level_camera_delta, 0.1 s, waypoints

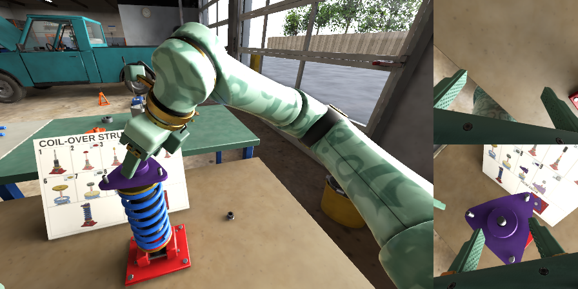R -143 197 287, -53 82 21, 35 -1 94, 65. L -394 378 84, 0 100 0, 60 0 80, 110. Base. Head -33 30. Camera 515, 0 50 87, 100 0 0

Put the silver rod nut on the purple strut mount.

R573519511495514489493 L500500501500501500500 B500500500 E501501
